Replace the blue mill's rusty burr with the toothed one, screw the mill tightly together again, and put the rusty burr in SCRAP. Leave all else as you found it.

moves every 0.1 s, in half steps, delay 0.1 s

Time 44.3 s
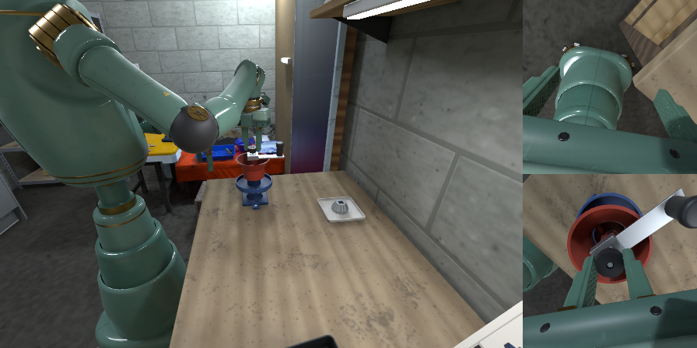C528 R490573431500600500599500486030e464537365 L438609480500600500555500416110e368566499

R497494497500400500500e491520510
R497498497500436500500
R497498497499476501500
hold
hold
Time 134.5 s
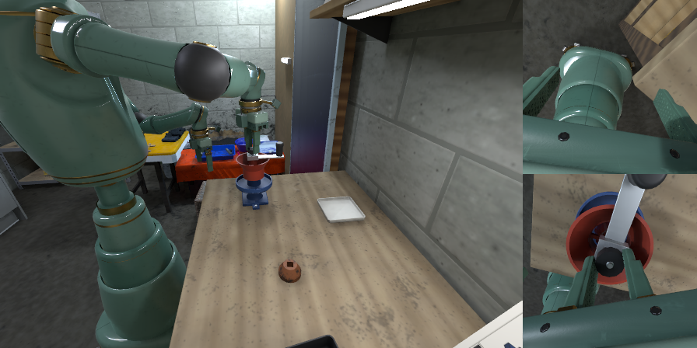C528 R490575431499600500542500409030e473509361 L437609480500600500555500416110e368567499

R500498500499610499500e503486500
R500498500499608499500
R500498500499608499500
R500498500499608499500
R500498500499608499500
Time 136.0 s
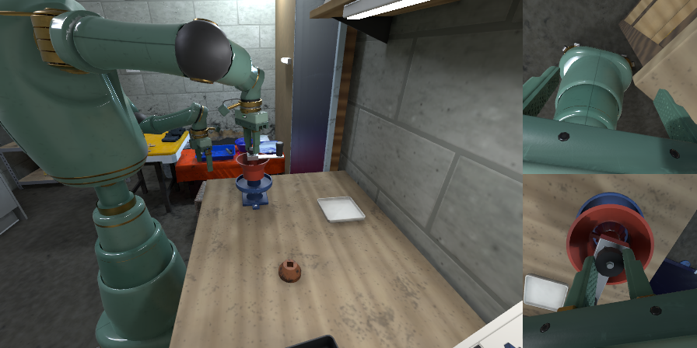C528 R490575431500600500454500589030e475502362 L437609480500600500555500416110e368567499

R501498501500610500500
R501498501500604500500
R501498501500584500500
R501498501500564500500
R501498501500546500500
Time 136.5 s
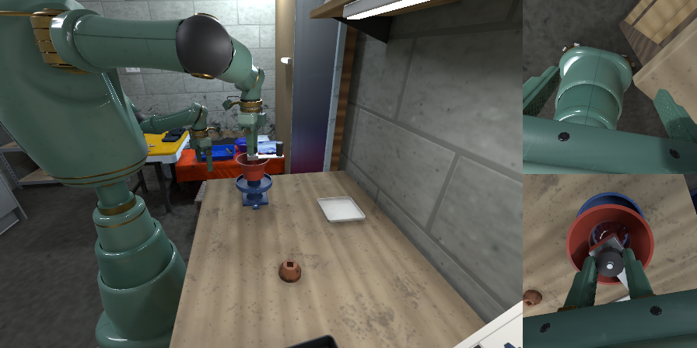C528 R490575431499600500531500595030e475501363 L437609480500600500555500416110e368567499

R501498501500534500500
R501498501500526500500
R500498500500520500500
hold
hold
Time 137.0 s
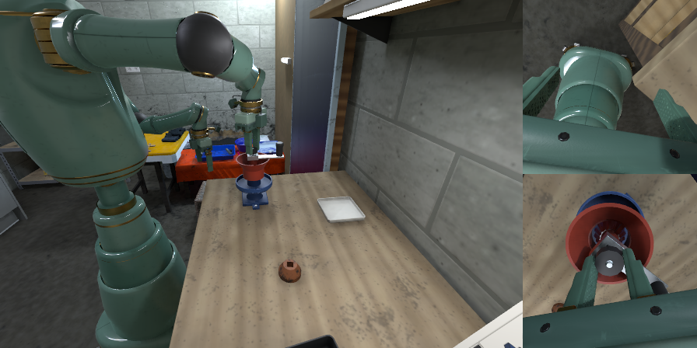C528 R490575431499600500553501585030e475500363 L438609480500600500555500416110e368567499

R499498501500506500516
hold
hold
hold
hold
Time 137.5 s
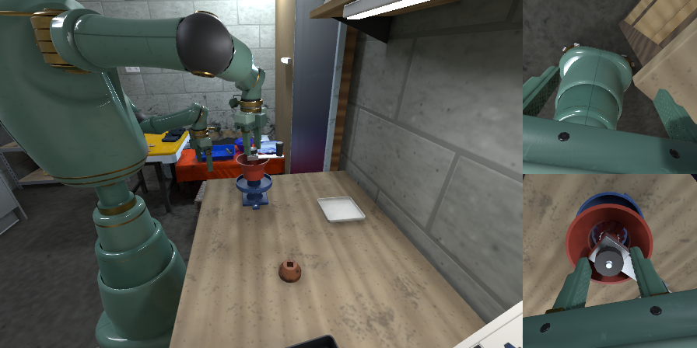C528 R490575431499600500555501584046e475500363 L437609480500600500555500416110e368567499

R499484499500498500500
R499464499501494499526
R500448497501488501500
R501440493502478504500
R503458481503470505500
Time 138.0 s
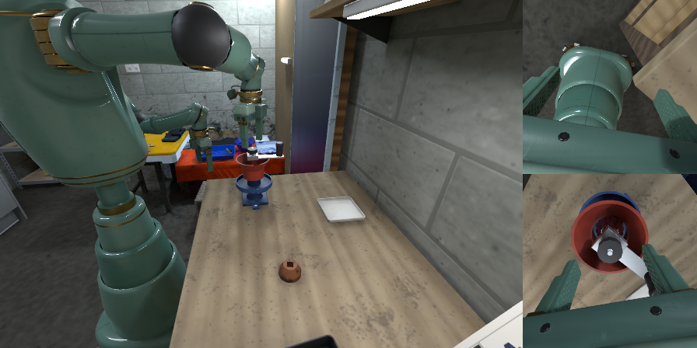C528 R490564430498600501546500589072e474496360 L437609480500600500555500416110e368567499

R509486465502466507500
R516516445501460508500
R521540425502454510500
R524552412502452510500
R525556405501450511500
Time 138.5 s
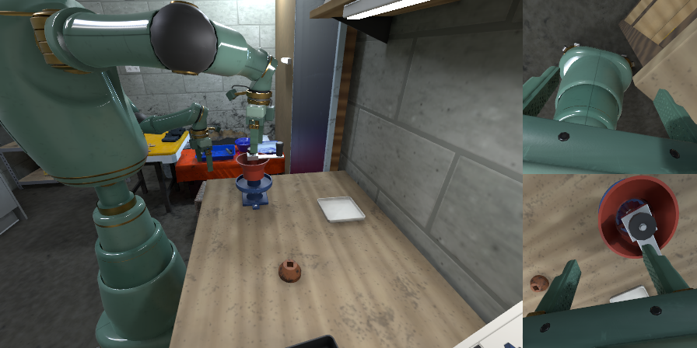C528 R495570414490599501509500600072e469499350 L437609480500600500555500416110e368567499

R527556403498446514500
R525552405497444516500
R525550402497442516500e497510497
R526548398494440516500
R525548396490436515500
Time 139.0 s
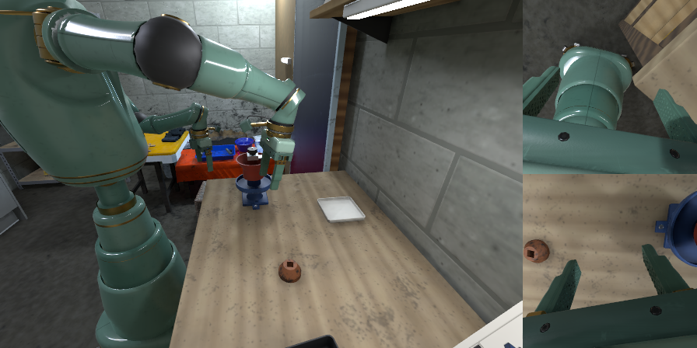C528 R502584387477597490457499590072e466503347 L438609480500600500555500416110e368566499

R526548398487434515500
R528546399484430515500
R528546399482426514500
R524546412479428511500
R521546428481434507500
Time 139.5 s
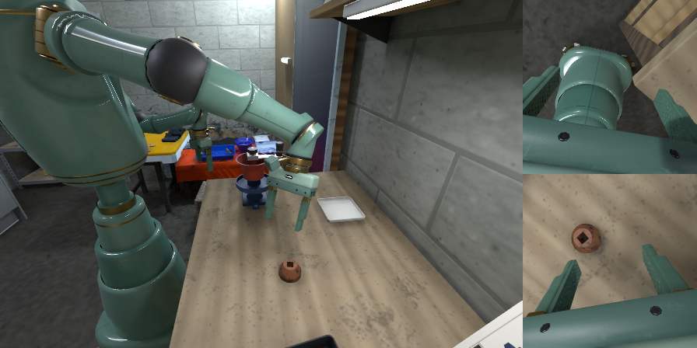C528 R510598360479590461411499545072e467510350 L437609480500600500555500416110e368566499

R515538452483448504500
R510530474489462501500
R504518490493478499500
hold
hold
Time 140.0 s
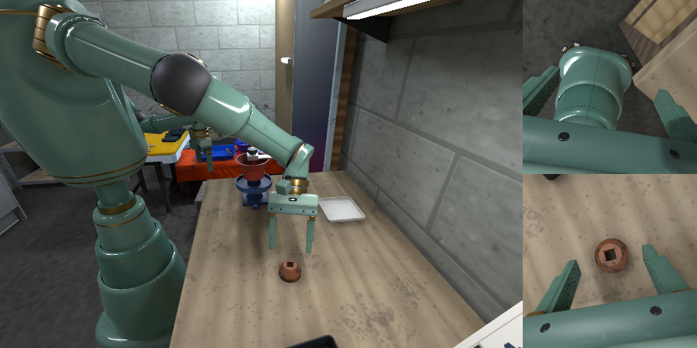C528 R512605352491585448401500517072e467514351 L437609480500600500555500416110e368566499

hold
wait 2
R501520496
R502540491e507516519
R501546490
R501542490
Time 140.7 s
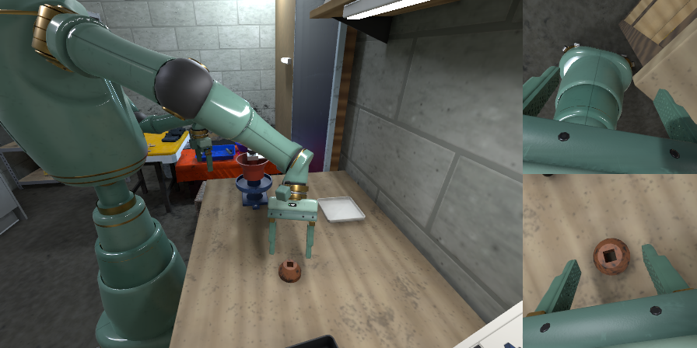C528 R512610351491585448401500517072e468517355 L437609480500600500555500416110e368567499

R498538490
R498530493
R498516496
hold
hold
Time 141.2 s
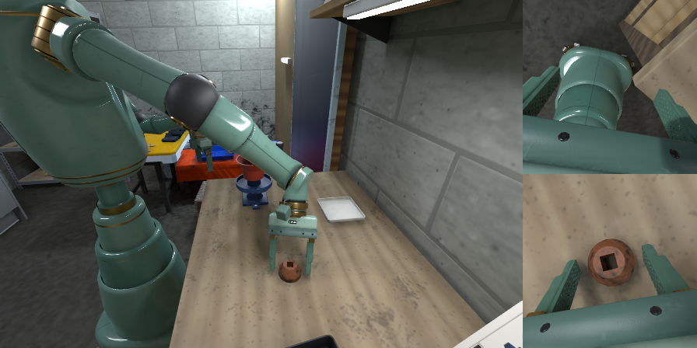C528 R512618349491585448401500517072e468521358 L438609480500600500555500416110e368567499

R499498501500500500465
hold
hold
hold
R499500499
hold
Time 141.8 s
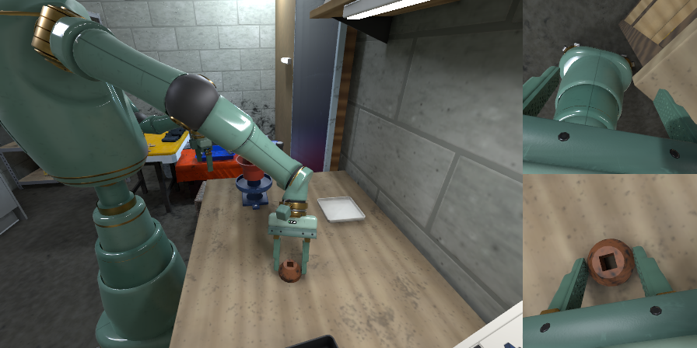C528 R512618349491585448401500517053e468521358 L437609480500600500555500416110e368567499

hold
R500480500
R500460497500498500500
R500456479500490500500
R500462455500484500500
R502470425500480500500
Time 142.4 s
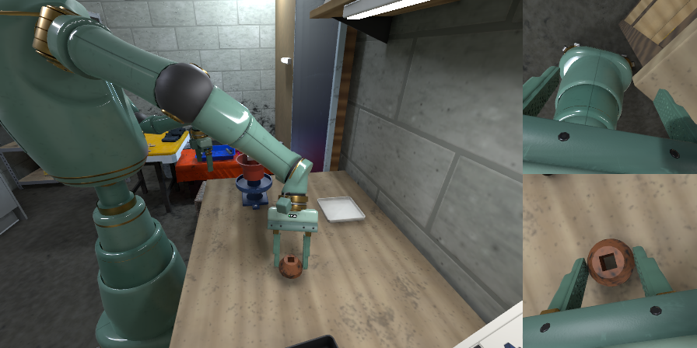C528 R512611344495585448401500510053e466515350 L437609480500600500555500416110e368567499

R501478399500478500500
R499480387499480499500
R499478387499480499500
R500474385500480500500
R500474388500482500500
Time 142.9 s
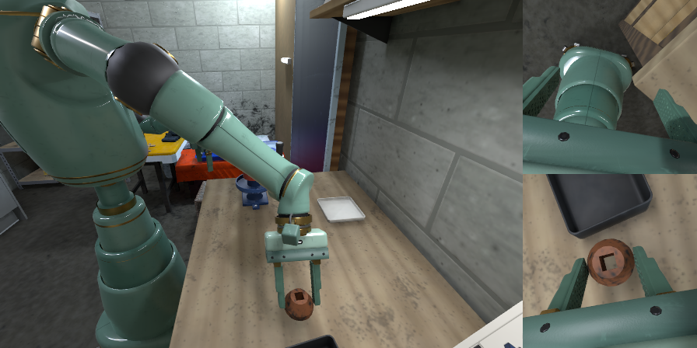C528 R513605315505586448400500490053e457509337 L438609480500600500555500416110e368567499

R499474395499482499500
R500478409499482499500
R502490435500484500500
R502500462499486501500
R500502484
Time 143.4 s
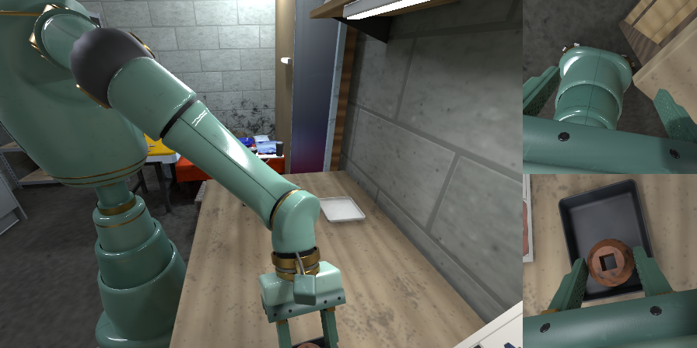C528 R513602294512586450403500476053e453506333 L437609480500600500555500416110e368567499

R498500496499498499500
hold
hold
R503518503
R507540504
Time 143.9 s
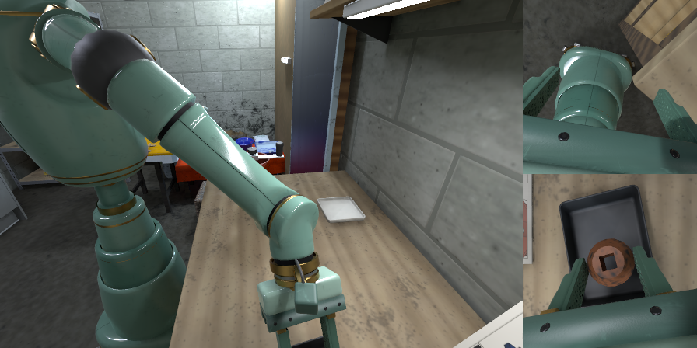C528 R514605293514585450403500474053e454508334 L437609480500600500555500416110e368567499

R506550505
R502546504
R499538501
R500530500
R500516500
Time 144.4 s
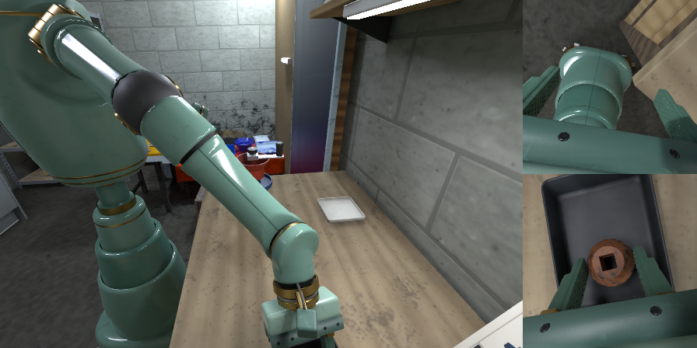C528 R514617294513585450403500474053e458521341 L437609480500600500555500416110e368567499

hold
hold
R499498501
R499502501
R499508501
R499496501
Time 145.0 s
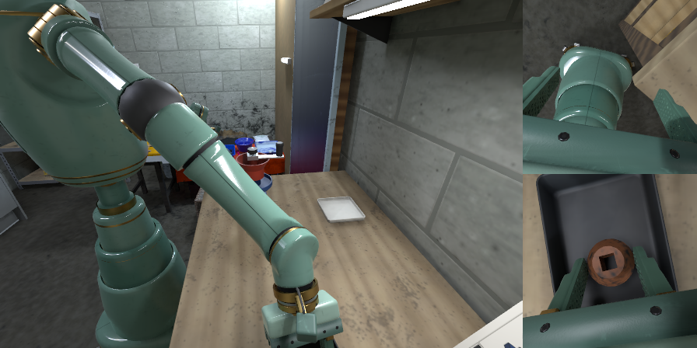C528 R514618294514585449403500474053e458522342 L437609480500600500555500416110e368567499

hold
R500498497
hold
hold
hold
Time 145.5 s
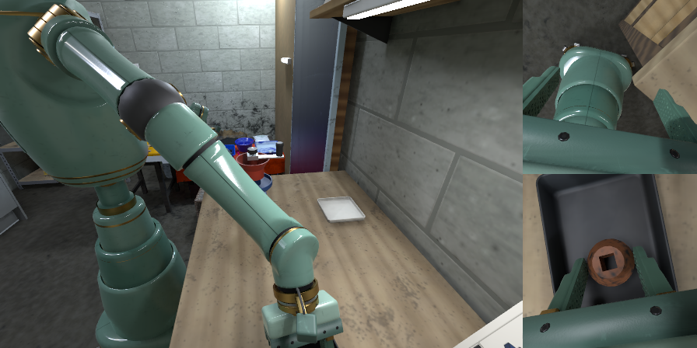C528 R514618294514585450403500474053e458521342 L437609480500600500555500416110e368567499

R501498499500500500513
hold
hold
hold
hold
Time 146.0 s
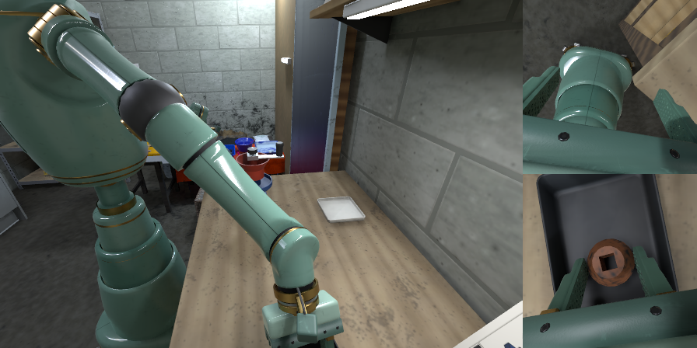C528 R514618294513585450403500474054e458521342 L437609480500600500555500416110e368567499

hold
R499494501
R497478500
R499460499
R499446499
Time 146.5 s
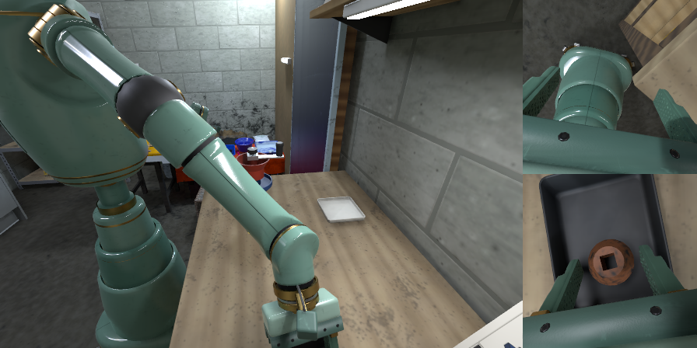C528 R514614294514585449403500474066e457516339 L438609480500600500555500416110e368567499

R494438498500500500514
R480432490
R469430484
R466430478
R470438479
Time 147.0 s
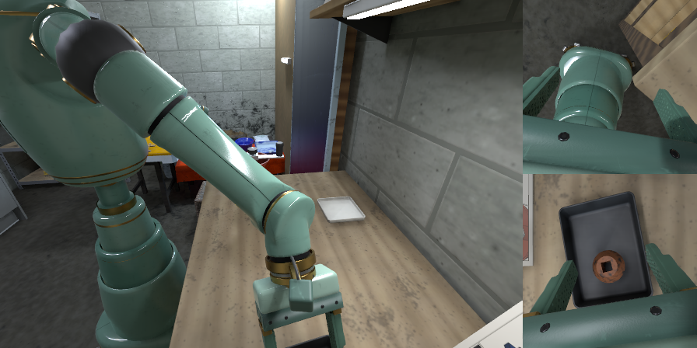C528 R510597291514585449403500474080e448500327 L437609480500600500555500416110e368567499

R478452486
R488470492
R496486496
hold
hold
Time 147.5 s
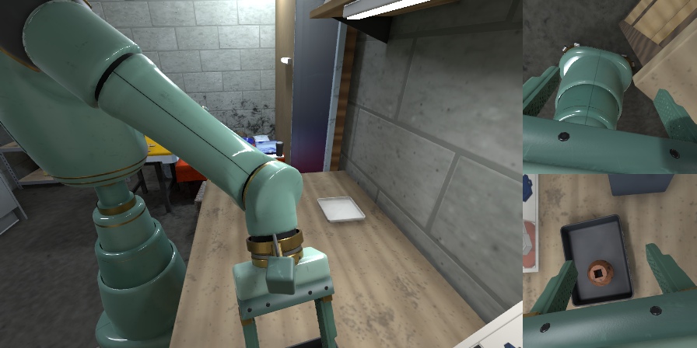C528 R506588288514585449403500474080e443495324 L437609480500600500555500416110e368567499

hold
hold
hold
hold
hold
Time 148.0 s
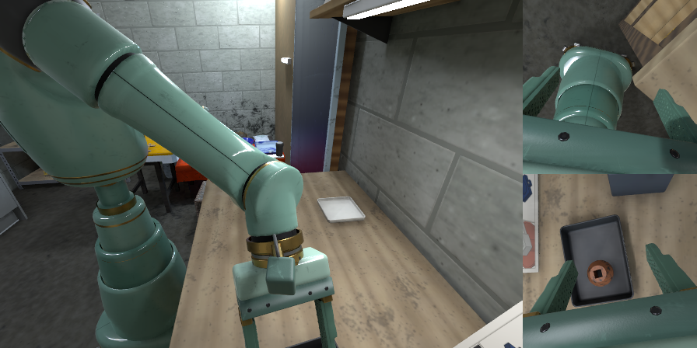C528 R506588288514585449403500474080e443495324 L437609480500600500555500416110e368567499

hold
hold
hold
hold
hold
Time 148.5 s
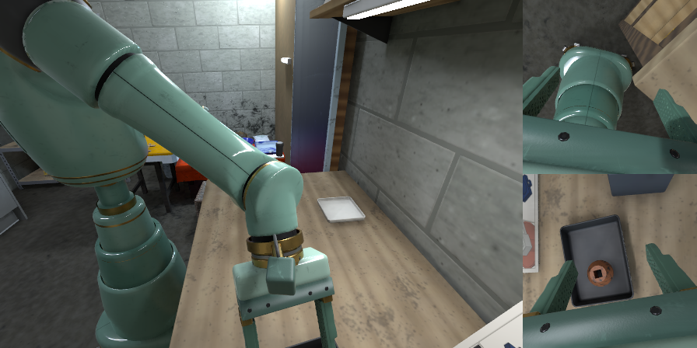C528 R506588288514585449403500474080e443495324 L437609480500600500555500416110e368567499

done
